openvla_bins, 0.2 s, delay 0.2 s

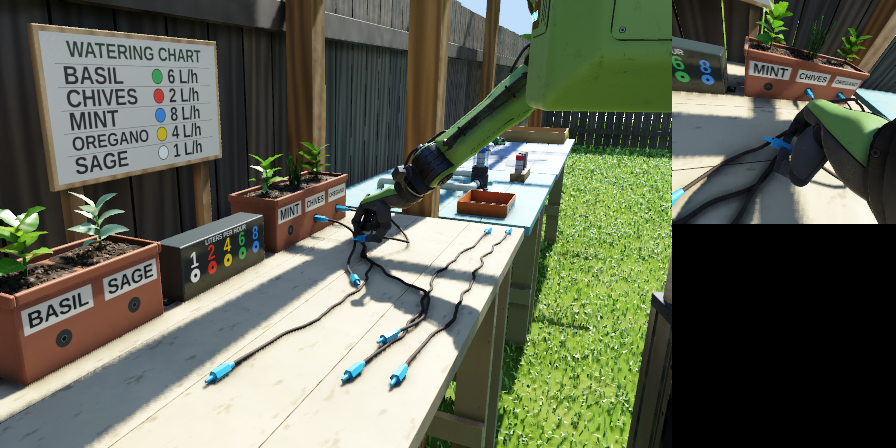R 62 40 1125, -29 95 11, -58 -27 77, 0, tips 19 37 106, 19 59 108, 6 45 62, -10 44 55. Base. Camera 370, 0 -96 -26

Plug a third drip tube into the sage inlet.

122 124 130 130 155 139 0 127 122 133 127 134 133 128 128 127 128 128 127 128 128 128
